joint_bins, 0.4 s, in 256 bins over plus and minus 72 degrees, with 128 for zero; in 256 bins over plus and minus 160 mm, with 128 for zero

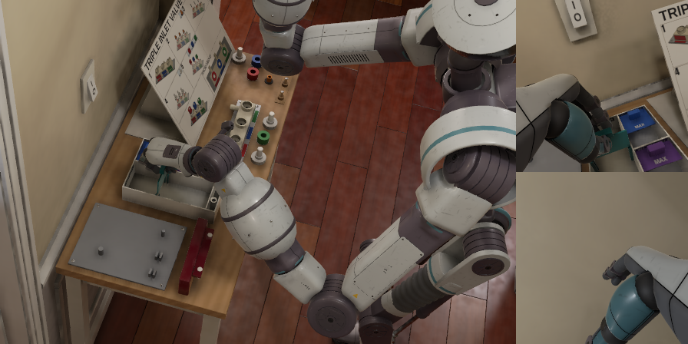R joints 73 14 -13 127 13 -88 102, 721 -100 657, 69 72 -9, 72 -69 7, 119, tips 21 -14 152, 30 130 154, 6 130 155. L joints 42 16 -20 114 25 -81 28, 708 43 124, 8 -32 -94, -98 14 -13, 6, tips 21 -44 153, 34 -70 154, 9 -70 154. Torso joints 510. Camera 574 1358 1775, -5 -63 -78, -99 -8 12

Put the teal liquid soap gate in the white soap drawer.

128 128 128 128 128 128 128 255 128 128 128 128 128 128 128 128 128 127 128 128 127 127 130 128 0 128 128 128 128 128 128 128 128 128 128
